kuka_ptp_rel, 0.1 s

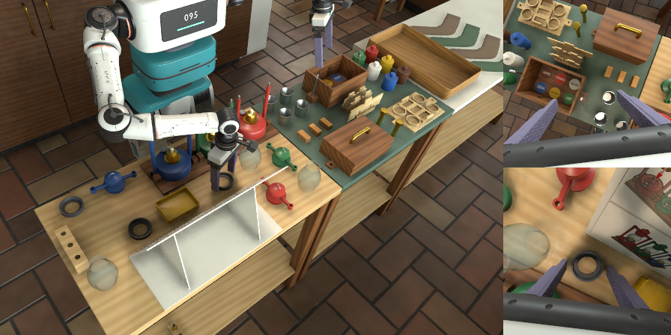R joints 68 25 -81 91 -110 89 44, 465 -92 11, 0 0 -100, 34 -94 0, 86. L joints 112 96 -92 128 -92 101 -120, 345 443 229, 22 13 -97, 50 -87 0, 128. Torso joints 377. Base. Camera 1107 -633 1059, -45 47 -76, 63 77 10

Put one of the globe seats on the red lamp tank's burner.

R: PTP_REL {A1 -0.08, A2 0.01, A3 -0.07, A4 -0.04, A5 -0.08, A6 -0.11, A7 -0.02}
